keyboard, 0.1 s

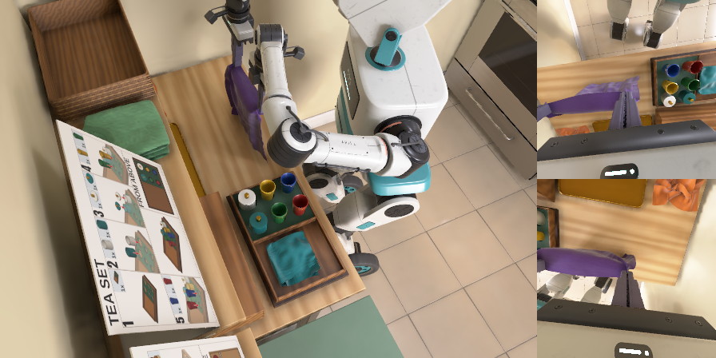R -74 985 981, -5 100 -2, -40 0 91, 2. L 8 987 801, -5 100 -2, 41 0 -91, 2. Base. Camera 1230, 2 87 49, 100 -3 0

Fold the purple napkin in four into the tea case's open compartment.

R> a4 f2 s3 x2 L> a5 f2 s3 z3
